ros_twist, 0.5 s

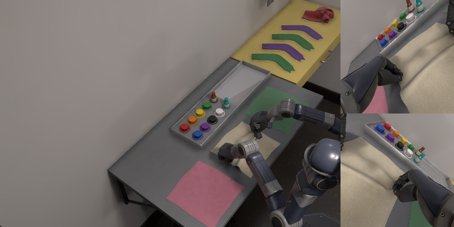R 480 -107 815, 0 5 -100, 100 3 1, 0, tips 17 47 121, 23 54 124, 7 55 124, -10 43 56, -22 41 51. L 492 110 816, 0 -5 -100, -99 13 -1, 0, tips 16 -43 126, 25 -52 126, 7 -48 126, -10 -40 66, -22 -39 60. Base. Camera -64 961 2207, 51 -47 -72, -76 -65 -11

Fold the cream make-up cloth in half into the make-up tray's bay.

right_twist: {linear: {x: 0.000, y: 0.000, z: 0.000}, angular: {x: 0.00, y: 0.00, z: 0.00}}
right_gripper: {position: 0.001}
right_thumb: {thumb_x: 0.000, thumb_y: 0.000, thumb_z: 0.000}
right_index: {index_x: 0.000, index_y: 0.000, index_z: 0.000}
right_middle: {middle_x: 0.000, middle_y: 0.000, middle_z: 0.000}
right_ring: {ring_x: 0.000, ring_y: 0.000, ring_z: 0.000}
right_little: {little_x: 0.000, little_y: 0.000, little_z: 0.000}
left_twist: {linear: {x: 0.000, y: 0.000, z: 0.000}, angular: {x: 0.00, y: 0.00, z: 0.00}}
left_gripper: {position: 0.000}
left_thumb: {thumb_x: 0.006, thumb_y: -0.056, thumb_z: -0.029}
left_index: {index_x: -0.010, index_y: 0.024, index_z: -0.012}
left_middle: {middle_x: -0.004, middle_y: 0.029, middle_z: -0.017}
left_ring: {ring_x: 0.000, ring_y: 0.000, ring_z: -0.011}
left_little: {little_x: 0.003, little_y: 0.000, little_z: -0.011}
cmd_vel: {linear: {x: 0.000, y: 0.000}, angular: {z: 0.000}}
